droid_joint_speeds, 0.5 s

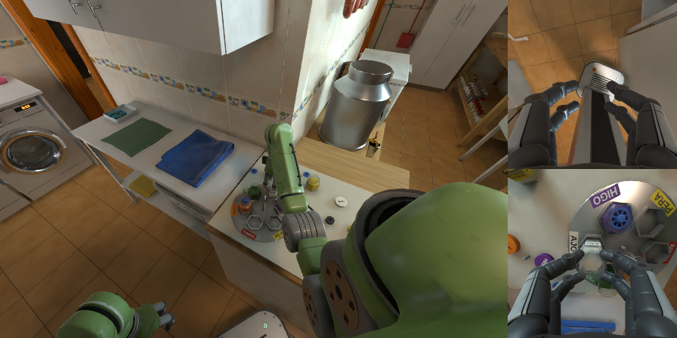R joints 18 1 59 53 117 151 -31, 521 -338 120, 0 0 -100, -65 76 0, 20, tips 19 -18 145, 18 18 146, -18 18 145, -18 -19 146. L joints -3 -66 60 119 118 150 -128, 243 188 98, 0 0 -100, 36 -93 0, 40, tips 18 28 147, 18 -28 146, -18 -28 146, -18 28 147. Torso joints 783. Base. Camera 103 -36 759, 61 -30 -74, -45 -89 0

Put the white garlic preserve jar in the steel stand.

[0.00, 0.00, -0.03, 0.02, 0.01, -0.01, 0.05, 0.96, 0.000, 0.000, 0.000, 0.002, 0.001, 0.001, 0.002, 0.000, 0.001, 0.002, 0.001, -0.001, 0.00, 0.00, 0.00, 0.00, 0.00, 0.00, 0.00, 0.69, 0.000, 0.000, 0.000, 0.000, 0.000, 0.000, 0.000, 0.000, 0.000, 0.000, 0.000, 0.000, 0.000, 0.000, 0.000, 0.000]
